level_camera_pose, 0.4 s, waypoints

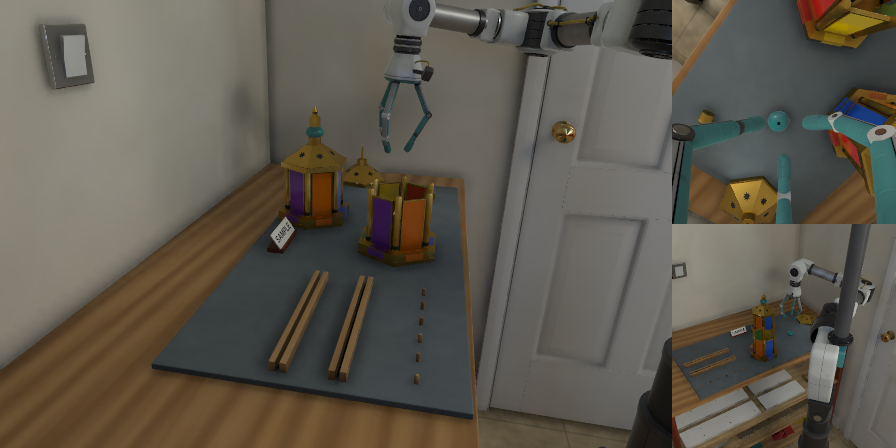R 139 269 1123, -7 100 0, -100 -7 2, 46, tips 0 -29 200, 25 15 200, -25 15 199. Base. Camera 441, 1 38 92, 100 -2 0
R535567531493600500400493502046t500500500i500500500m500500500 B500500500

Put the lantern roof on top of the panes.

R525574573498600500416498555046t500501500
